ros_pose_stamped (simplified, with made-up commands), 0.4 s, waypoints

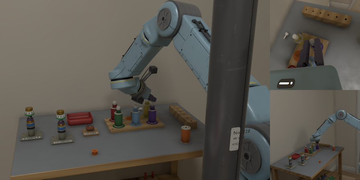R 706 20 914, 41 -72 -56, -87 -49 0, 13. Base. Camera -416 413 1297, 92 -27 -28, -28 -96 0
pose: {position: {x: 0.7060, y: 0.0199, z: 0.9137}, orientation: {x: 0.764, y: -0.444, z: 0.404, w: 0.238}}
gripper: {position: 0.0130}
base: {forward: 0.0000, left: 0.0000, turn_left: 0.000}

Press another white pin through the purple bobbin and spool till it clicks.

pose: {position: {x: 0.7062, y: 0.0205, z: 0.8931}, orientation: {x: 0.764, y: -0.443, z: 0.404, w: 0.238}}
gripper: {position: 0.0000}
